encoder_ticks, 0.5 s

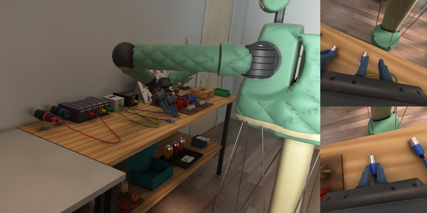R joints 83 47 -111 104 -75 82 -126, 621 -239 20, -51 2 -86, 4 100 1, 18. L joints 88 22 -111 100 122 -71 73, 601 -68 89, -57 -15 -80, -15 99 -8, 29. Torso joints 707. Camera -133 1513 607, 43 -86 -28, -88 -46 9
2993,2587,787,3231,1194,2981,620,18,3047,2300,790,3180,3440,1239,2875,29,707

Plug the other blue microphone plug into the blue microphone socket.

3006,2620,786,3214,1197,3005,574,0,3046,2238,785,3129,3475,1207,2900,29,699
